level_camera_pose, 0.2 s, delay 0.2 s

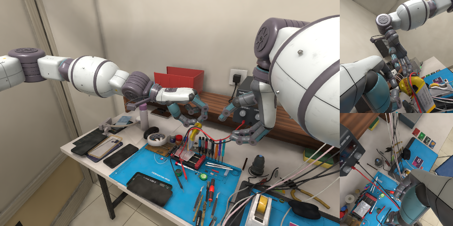R 173 285 453, -61 70 38, 58 72 -38, 41, tips 22 27 153, 30 89 155, 6 89 154. L 93 312 518, 60 78 -16, -75 62 22, 0, tips 24 -45 133, 27 -68 135, 9 -55 79. Camera 560, -1 47 88, 100 2 0
R543571363439570538558572462041t500500500i500500500m500500500 L523578379560578484425562522000t500500500i500500500m500500500

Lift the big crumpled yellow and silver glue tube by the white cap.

R550564364444572540562569463029t500506500i500492500m500492500 L523578379560578483425562522000t502491495i502509495
